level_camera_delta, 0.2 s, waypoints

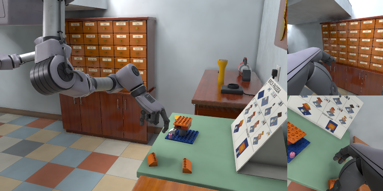R 35 379 849, -3 100 5, 89 5 -46, 83, tips 15 -2 124, 25 96 126, 5 96 125, -11 40 66, -27 37 59. L -539 202 1587, 46 75 48, 41 30 -86, 96, tips 15 12 123, 26 -105 124, 5 -106 125, -16 -106 122, -40 -102 103. Base. Camera 496, 0 29 96, 100 1 0

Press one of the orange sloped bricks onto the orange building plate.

R522501500500481506493t500504500i500496500m500495500r500500500l500500500 L500500500 B500500500
